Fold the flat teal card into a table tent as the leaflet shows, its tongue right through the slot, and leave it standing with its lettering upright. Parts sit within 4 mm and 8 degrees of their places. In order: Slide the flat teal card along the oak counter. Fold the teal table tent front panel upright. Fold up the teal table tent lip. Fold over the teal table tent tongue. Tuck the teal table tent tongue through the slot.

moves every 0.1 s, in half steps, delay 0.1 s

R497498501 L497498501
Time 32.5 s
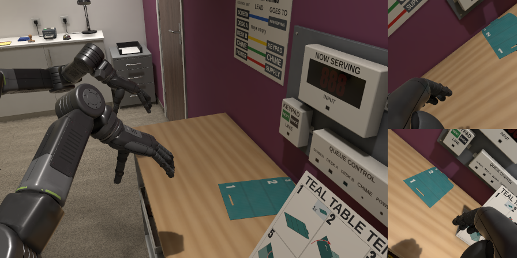C528 R463608400500600499594500533096t515488623i521606624m504606625r487607622l472604602e427586318 L440611494500600500406500467096t515512623i521394624m504394625r487393622l472396602e366595538

B505501500
B517504500
R502498501 L502500501 B530508500
B536510500
B535509500
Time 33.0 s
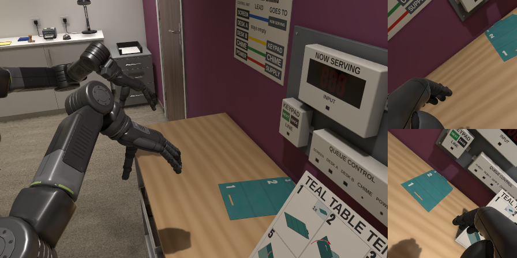C528 R469608404500600500594500533096t515488623i521606624m504606625r487607622l472604602e433586322 L447611498500600500405500467096t515512623i521394624m504394625r487393622l472396602e372595542

B523506500
hold
hold
hold
hold
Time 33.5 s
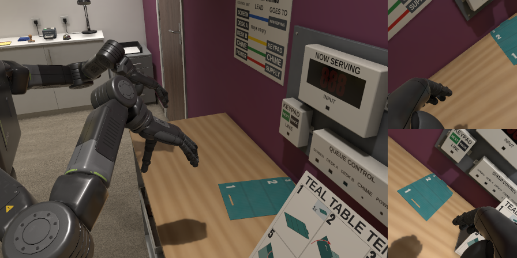C528 R476607409500600500594500533096t515488623i521606624m504606625r487607622l472604602e442586327 L453611503500600500405500467096t515512623i521394624m504394625r487393622l472396602e380594548

hold
hold
hold
hold
hold
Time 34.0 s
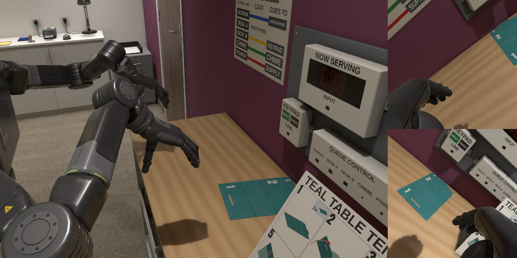C528 R477608409500600499594501533096t515488623i521606624m504606625r487607622l472604602e442586327 L455611504500600500405499467096t515512623i521394624m504394625r487393622l472396602e380595548

hold
Li498500500m500513500r500505501
Li496500500m500539491r500528499l501515506
Li495500500m501556468r501560478l505546502
L498498499m502544454r502557452l507562477
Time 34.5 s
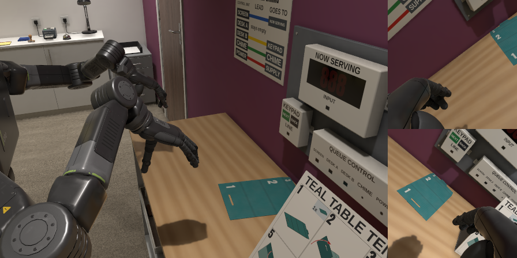C528 R477608409500600499594500533096t515488623i521606624m504606625r487607622l472604602e442586327 L454611504500600500405500467088t515512623i518395624m504424620r487414622l473406607e380595548

R497498501 Li498500500m502520462r505531448l505545454
Lm501505481r502506469l504516459
Lr500500490l501501482
R498498499 Lr500500498l501500496
Rt500504501i500496501m500496500r500496500l500497502 L499504497496502500500m500500499l501500498
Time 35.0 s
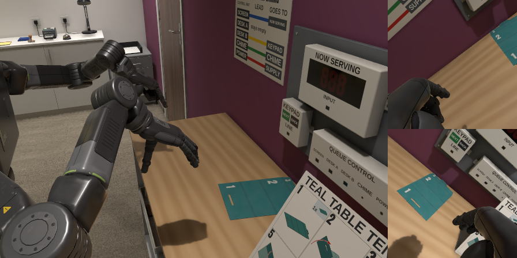C528 R477608409500600499594500533096t515488623i521606624m504606625r487607622l472604602e442586327 L454611504500600500405500467072t515512623i515394624m506457575r490460567l479462562e380595547

Rt500510501i500490501m500490500r500490500l500493504 L501516489484508501500
Rt500511501i500488501m500488500r500488500l500491504 L504530482474514503500
Rt500513500i500488500m500488500r500488500l501491504 L508534479470518503500
Rt500512500i500489500m500488500r500488500l501492503 L509534478470518503500l500499499
Rt500505500i500501500m500497500r500494500l500494502 L507534477470518503500
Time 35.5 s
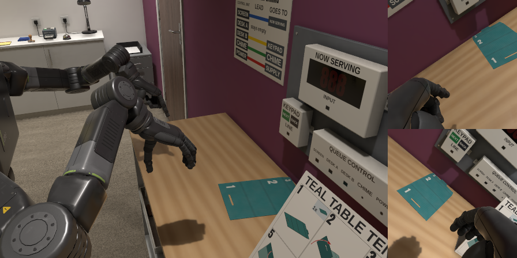C528 R477608409500600499594500533073t515503624i521590626m504591625r488591622l472594607e442586327 L456618499496598482403492478072t515512623i515394624m506457574r490460567l479462561e377599548

Rt500512500i500494500m500496500r500494500l500493501 L507536477470516503500
Rt500504500i500496500m500496500r500497500 L507536477468516502500
Ri500497500m500495500r500497500 L507536477468516502500
Rt500502500i500499500m500499500 L509536478470518501500
Rt501514498i500493499m500497499r500499500 L509538478470518501500
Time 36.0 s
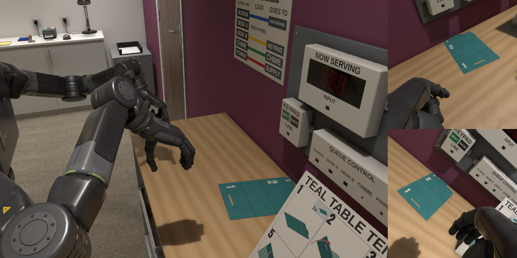C528 R477608409500600499594500533058t515512624i521584626m504584625r488584622l473585609e442586327 L458627492489589457401486497072t515512623i515394624m506457574r490460567l479461560e373607546

Rt500499500i500498500m500498500 L507536477470516503500
Rm500499500 L507538477470516503500
L507536477470516503500
L508532479474514503500
L505522485481510502500
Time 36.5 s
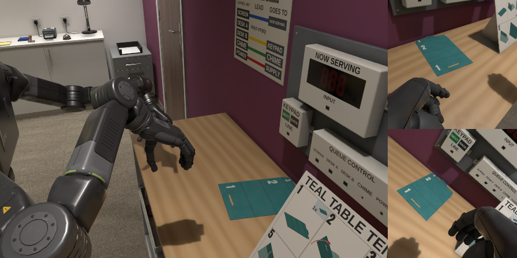C528 R477608409500600499594500533056t515512624i521582626m504582625r488583622l473585609e442586327 L460637485478574437403485516072t515512623i515394624m506457574r490460567l479461560e374616541

L501512489488506501500
L498506495
L498500499498502499500
hold
hold
